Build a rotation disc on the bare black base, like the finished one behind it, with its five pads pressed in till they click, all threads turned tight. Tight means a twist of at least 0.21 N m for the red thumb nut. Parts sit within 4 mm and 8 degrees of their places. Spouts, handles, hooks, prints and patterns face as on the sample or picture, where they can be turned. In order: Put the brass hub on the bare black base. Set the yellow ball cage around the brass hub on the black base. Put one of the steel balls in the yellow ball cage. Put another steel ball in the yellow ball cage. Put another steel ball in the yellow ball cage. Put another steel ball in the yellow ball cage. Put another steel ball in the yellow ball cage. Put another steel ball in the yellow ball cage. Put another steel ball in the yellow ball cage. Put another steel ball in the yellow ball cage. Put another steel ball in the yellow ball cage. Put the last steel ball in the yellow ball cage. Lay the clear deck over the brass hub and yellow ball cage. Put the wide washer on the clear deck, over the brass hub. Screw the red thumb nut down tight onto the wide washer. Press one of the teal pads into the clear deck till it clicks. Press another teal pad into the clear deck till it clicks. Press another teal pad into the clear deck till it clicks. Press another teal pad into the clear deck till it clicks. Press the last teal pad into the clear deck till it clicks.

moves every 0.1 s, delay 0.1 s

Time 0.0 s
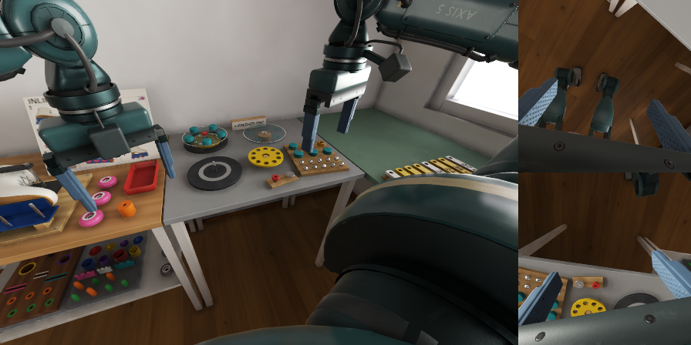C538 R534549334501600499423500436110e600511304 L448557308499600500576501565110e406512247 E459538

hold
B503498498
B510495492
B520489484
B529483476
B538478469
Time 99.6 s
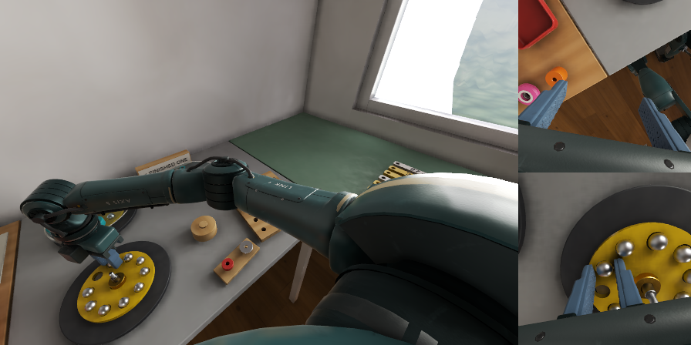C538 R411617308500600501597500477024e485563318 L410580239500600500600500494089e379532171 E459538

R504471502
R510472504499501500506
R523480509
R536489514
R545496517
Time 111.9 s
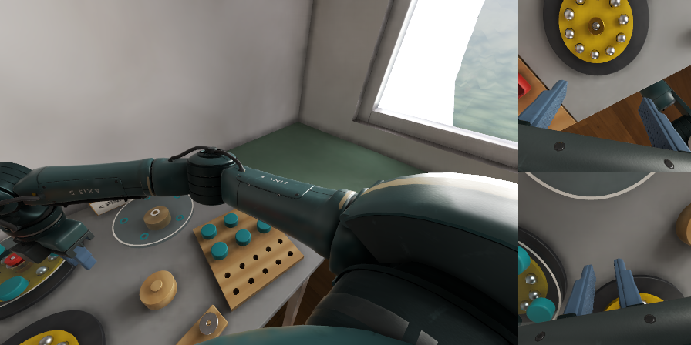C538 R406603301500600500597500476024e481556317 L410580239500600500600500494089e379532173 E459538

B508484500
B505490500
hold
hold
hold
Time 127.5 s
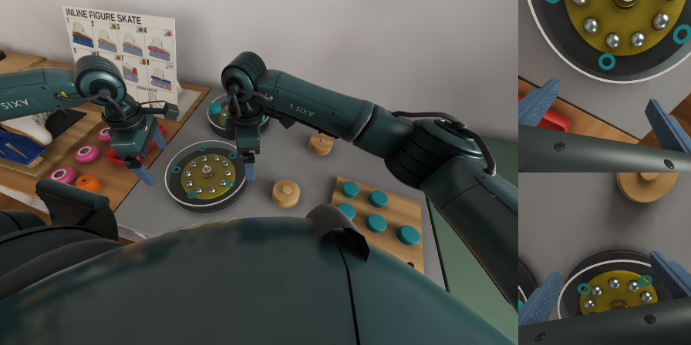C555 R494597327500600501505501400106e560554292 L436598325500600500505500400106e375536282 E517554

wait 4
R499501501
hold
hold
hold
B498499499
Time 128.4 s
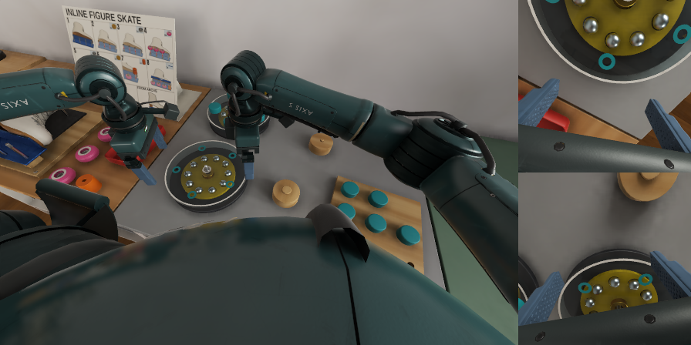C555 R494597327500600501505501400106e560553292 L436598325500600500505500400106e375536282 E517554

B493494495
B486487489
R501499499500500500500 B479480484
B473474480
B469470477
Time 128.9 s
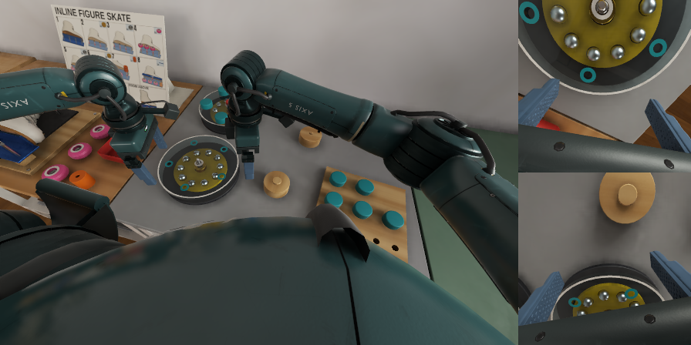C555 R494598327500600500505500400106e558553294 L436598325500600500505500400106e373536283 E517554

B466468475
B465467474
B467468475
B470471477
B473475480
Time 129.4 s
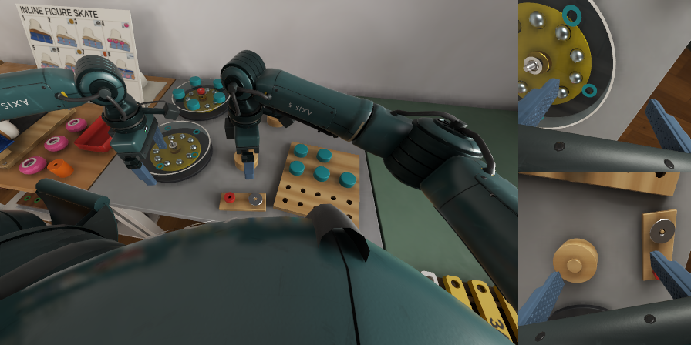C554 R494597328500600500505500400106e558553295 L436598325500600500505500400106e373536283 E517554

B479481484
B486487489
B493494494
hold
hold
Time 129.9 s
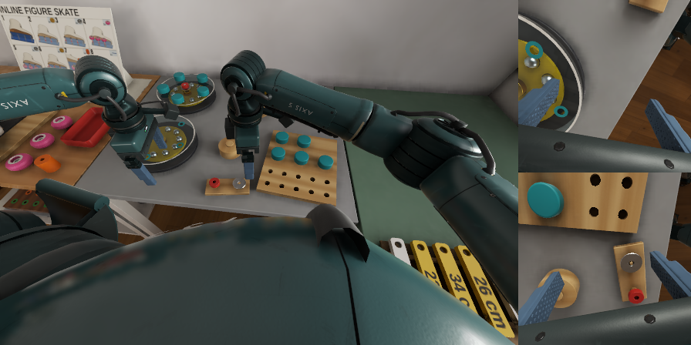C554 R494597328500600501505501400106e559553293 L436598325500600500505500400106e374536282 E517554

hold
hold
R510497494 L511500498500506500460
R521494487 L522500497500513500460
R532491481 L528500497500517500460
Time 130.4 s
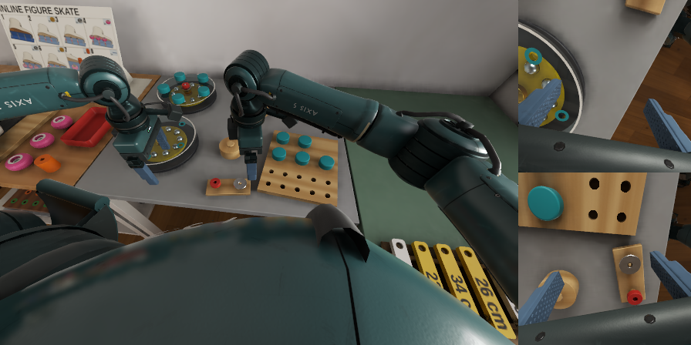C555 R497597326500600501505501400106e562553292 L439598324500600500498500400097e376536283 E517554

R538489476 L530500497500518500460
R542488474e547495489 L531500496500518500461
R544488473499500500500e550488486 L531499496500518500500
R545487473e550482483 L531500496500518499500
R544487473e547480480 L530500496500518499500
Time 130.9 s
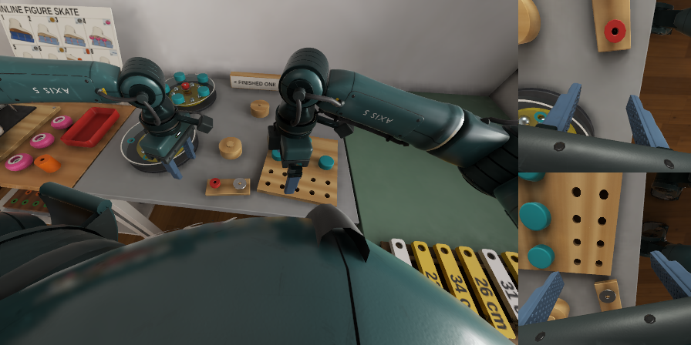C555 R518591312500600501505501400106e585552287 L455598322499600500465500406052e384529298 E517554

R544487473e545484476 L530500497500518500500
R544488473e542491472 L531500497500518500500
R545488474e543482467 L531500497500518499500
R544487474e541481463 L530500496500518499500e529492521
R544487473 L530500496500518500500e529490520
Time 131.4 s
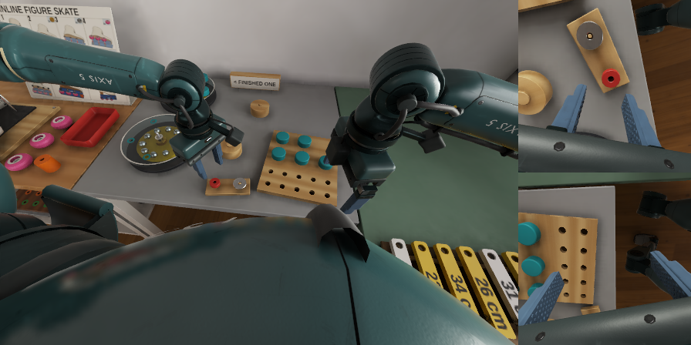C555 R540585299500600501505501400106e609543272 L470598320500600500438500421045e398524312 E517554

R544487473 L530500497500518500500
R545487473 L530505497500518500500
R544487474 L527510496500517499500
R542488475 L518515498500511499500
R539489477 L508517499500505500500
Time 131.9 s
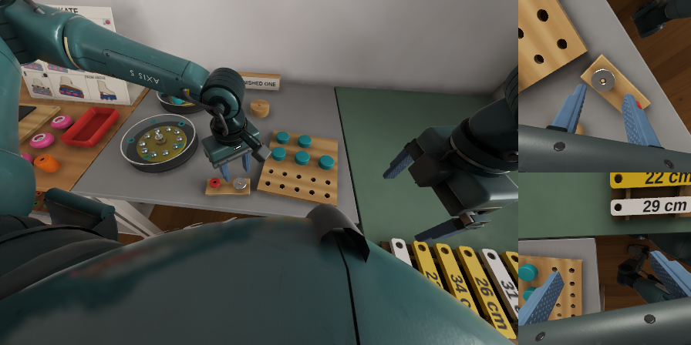C555 R565577282500600501505501400106e627539246 L487601318500600500415500448045e415522321 E517554

R530491482 L502511500
R521494488 L500504500
R511497494
hold
hold
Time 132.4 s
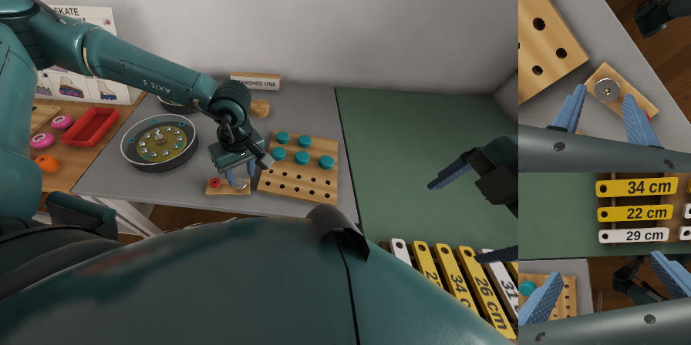C555 R577574275500600500505500400106e632537227 L488605318500600500413500450045e418525323 E517554

hold
hold
L497509501
L495517501
L496517500
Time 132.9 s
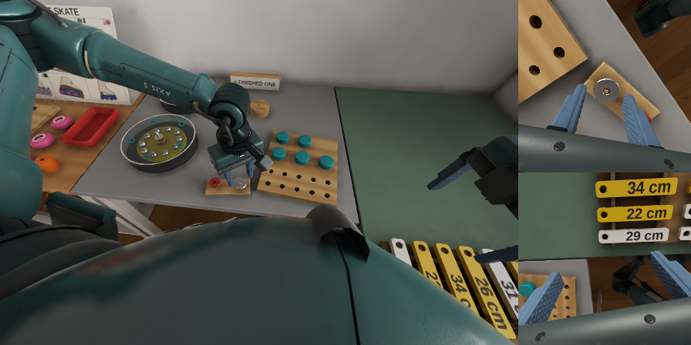C555 R577574275500600500505500400106e632537227 L488606318500600500413500450045e418525323 E517554

L499511500
hold
hold
L500500501500500500481
hold
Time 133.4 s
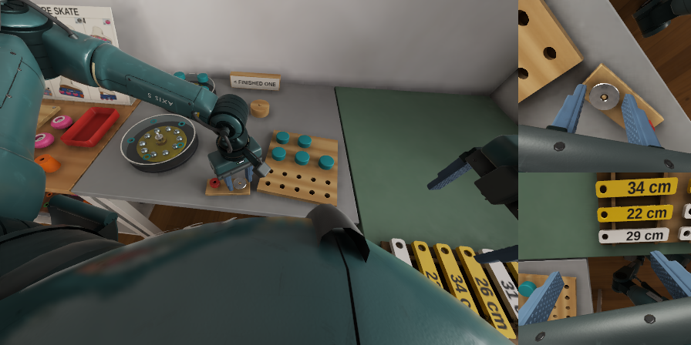C555 R577574275500600500505500400106e632537227 L487612318500600500413500450045e418528324 E517554

hold
hold
hold
hold
L500489500
L500478500
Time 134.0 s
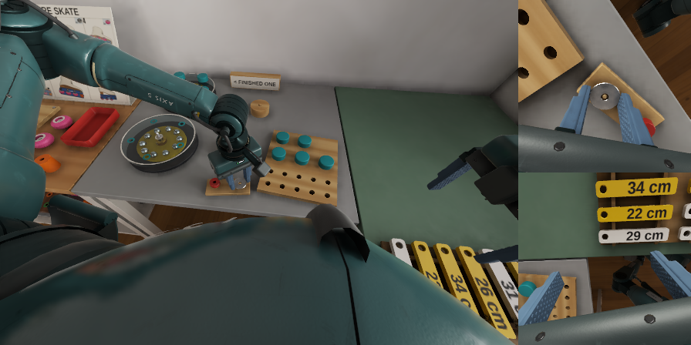C555 R577574275500600500505500400106e632537227 L487611318499600500413499450035e418528324 E517554

L497472502e491484494
L491473505e486484491
L479480512500499500500
L468489518
L459496523500499500500
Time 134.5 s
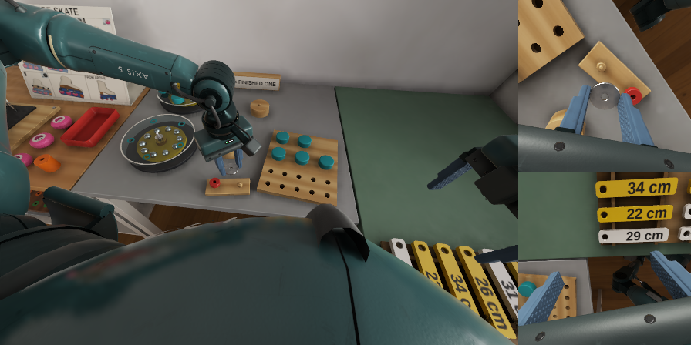C555 R577574275500600500505500400106e632537227 L482599321500600500414500449035e411522319 E517554

L456499525500498500500
L455500526
L455500526e473507476
L455501525501499501500e477505477
L456501525501498501500
